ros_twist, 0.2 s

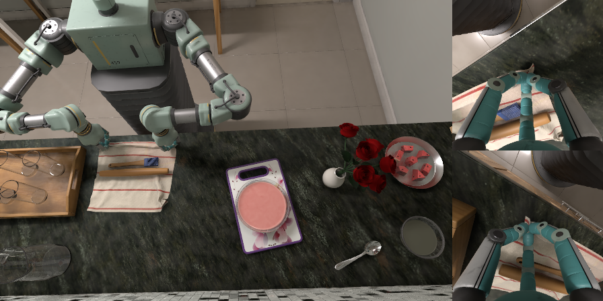R 365 -152 931, 0 0 -100, 3 100 0, 1, tips 0 -6 147, 7 6 147, -8 6 147. L 389 134 930, 0 0 -100, 3 100 0, 0, tips 0 4 147, 6 -4 146, -4 -5 147. Base. Camera 799 378 1899, -36 -2 -93, 6 100 -4

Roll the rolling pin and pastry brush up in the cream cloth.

right_twist: {linear: {x: 0.068, y: 0.003, z: 0.101}, angular: {x: 0.00, y: 0.00, z: 0.00}}
right_gripper: {position: 0.034}
right_thumb: {thumb_x: 0.000, thumb_y: 0.000, thumb_z: 0.000}
right_index: {index_x: 0.000, index_y: 0.000, index_z: 0.000}
right_middle: {middle_x: 0.000, middle_y: 0.000, middle_z: 0.000}
left_twist: {linear: {x: 0.052, y: -0.019, z: 0.076}, angular: {x: 0.00, y: 0.00, z: 0.00}}
left_gripper: {position: 0.037}
left_thumb: {thumb_x: 0.000, thumb_y: 0.000, thumb_z: 0.000}
left_index: {index_x: 0.000, index_y: 0.000, index_z: 0.000}
left_middle: {middle_x: 0.000, middle_y: 0.000, middle_z: 0.000}
cmd_vel: {linear: {x: 0.000, y: 0.000}, angular: {z: 0.00}}
